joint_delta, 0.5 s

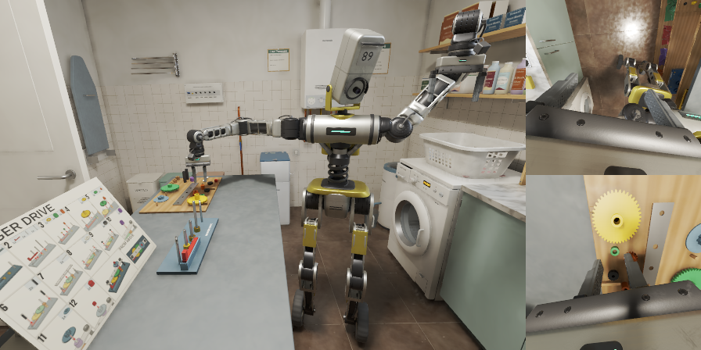R joints 95 115 -96 91 -91 88 -50, 202 -633 108, 1 1 -100, 45 -89 0, 36. L joints 24 141 12 103 149 -110 19, 228 332 466, 0 0 -100, 0 -100 0, 110. Torso joints 464. Base. Camera 1208 17 507, -90 -30 -32, -30 95 -3

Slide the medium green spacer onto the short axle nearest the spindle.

R502503414483495419443500 L499501501497501499499500 T499 B500500500
